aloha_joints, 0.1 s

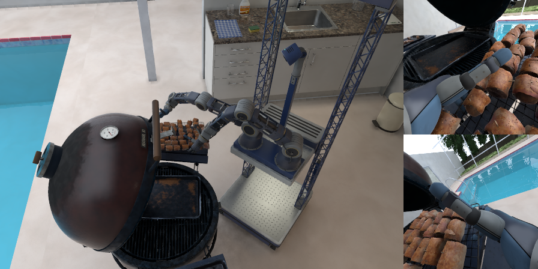R joints 84 82 -15 42 83 87 -30, 411 -738 392, 70 67 -26, 61 -74 -28, 81, tips 101 10 46, 23 120 81, 5 93 105, -8 47 102. L joints -67 51 9 97 88 -32 4, 450 -442 368, -1 -59 -81, -94 -27 21, 23, tips 101 -10 46, 17 -55 105, 4 -36 97, -8 -32 89. Torso joints 594. Camera 1501 473 2016, -53 -42 -74, -62 79 0
[-1.171, 0.896, 0.151, 1.691, 1.537, -0.557, 0.076, 0.28, 0.101, -0.010, 0.046, 0.017, -0.055, 0.105, 0.004, -0.036, 0.097, -0.008, -0.032, 0.089, 1.468, 1.431, -0.258, 0.737, 1.451, 1.524, -0.527, 1.00, 0.101, 0.010, 0.046, 0.023, 0.120, 0.081, 0.005, 0.093, 0.105, -0.008, 0.047, 0.102, 0.594]

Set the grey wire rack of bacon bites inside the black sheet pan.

[-1.165, 0.884, 0.158, 1.689, 1.558, -0.560, 0.046, 0.26, 0.101, -0.010, 0.046, 0.017, -0.052, 0.105, 0.004, -0.037, 0.098, -0.007, -0.028, 0.084, 1.467, 1.423, -0.258, 0.743, 1.452, 1.526, -0.531, 1.00, 0.101, 0.009, 0.045, 0.023, 0.120, 0.081, 0.005, 0.094, 0.105, -0.008, 0.041, 0.100, 0.594]
